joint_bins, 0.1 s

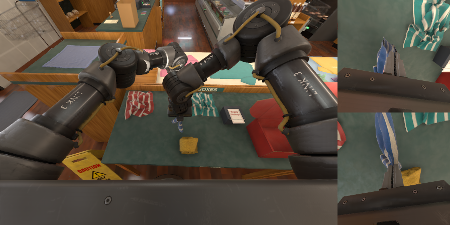R joints 106 -3 -122 115 -67 -12 27, 466 -63 983, 30 -10 -95, -4 -100 9, 2. L joints 92 -13 -110 48 -65 17 -27, 617 -70 981, 6 -18 -98, -5 -98 18, 2. Torso joints 816. Base. Head 0 54. Camera 124 -1 1502, 58 0 -81, 0 -100 0

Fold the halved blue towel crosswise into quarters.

128 128 128 128 128 128 127 0 128 127 127 126 128 129 127 0 128 128 128 128 128 128
